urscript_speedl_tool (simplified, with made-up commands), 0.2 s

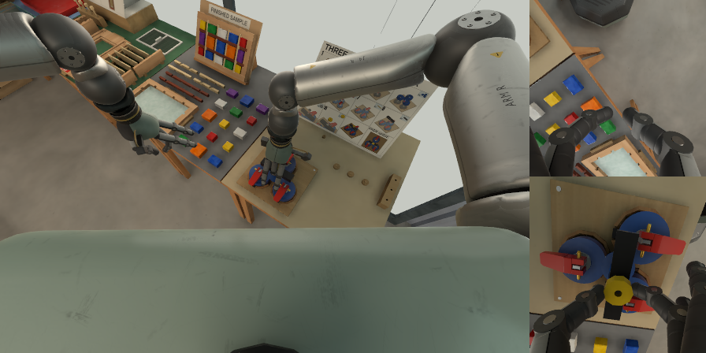R 45 611 330, 0 100 0, -35 0 -94, 26, tips 0 -22 145, 23 84 143, 0 22 146, -23 78 145. L -314 507 326, 0 100 0, -95 0 -31, 10, tips 0 15 145, 23 -102 129, 0 -13 146, -23 -102 129. Base. Camera 729, 0 91 42, 100 0 0

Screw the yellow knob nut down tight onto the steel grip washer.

right: speedl(in_tool([0.005, -0.004, 0.000, -0.01, 0.02, 2.16]), a=5)
right: rq_move(231)
right: set_thumb([0.000, 0.000, 0.000])
right: set_index([0.000, -0.017, 0.007])
right: set_middle([0.000, 0.000, 0.000])
right: set_ring([0.000, 0.000, 0.000])
left: speedl(in_tool([0.000, 0.000, 0.000, 0.00, 0.00, 0.00]), a=5)
left: rq_move(234)
left: set_thumb([0.000, 0.000, 0.000])
left: set_index([0.000, 0.000, 0.000])
left: set_middle([0.000, 0.000, 0.000])
left: set_ring([0.000, 0.000, 0.000])
set_base([0.000, 0.000, 0.00])
